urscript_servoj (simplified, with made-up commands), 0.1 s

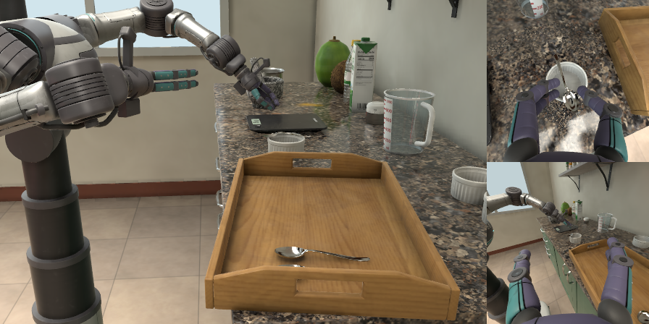R joints 138 110 56 107 -23 -65 18, 280 -287 267, 44 89 -7, 90 -44 2, 83, tips 0 -50 96, 8 49 97, -8 49 97. L joints 106 37 57 89 71 29 -43, 496 134 122, 65 -27 -71, -38 -92 0, 20, tips 0 17 96, 8 -14 96, -8 -14 96. Torso joints 408. Camera 348 -990 387, 7 94 -34, 100 -7 -1
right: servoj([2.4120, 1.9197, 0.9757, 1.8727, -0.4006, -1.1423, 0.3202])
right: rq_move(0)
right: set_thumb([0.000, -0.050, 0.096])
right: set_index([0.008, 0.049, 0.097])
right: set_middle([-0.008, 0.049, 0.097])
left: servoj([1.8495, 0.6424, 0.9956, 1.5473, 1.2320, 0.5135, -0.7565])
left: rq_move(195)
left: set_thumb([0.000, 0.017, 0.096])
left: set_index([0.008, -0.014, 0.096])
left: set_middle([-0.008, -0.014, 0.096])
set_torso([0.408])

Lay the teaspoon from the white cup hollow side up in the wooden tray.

left: servoj([1.7964, 0.5480, 0.9986, 1.3914, 1.3031, 0.5093, -0.7838])
left: rq_move(189)
left: set_index([0.008, -0.016, 0.096])
left: set_middle([-0.008, -0.016, 0.096])
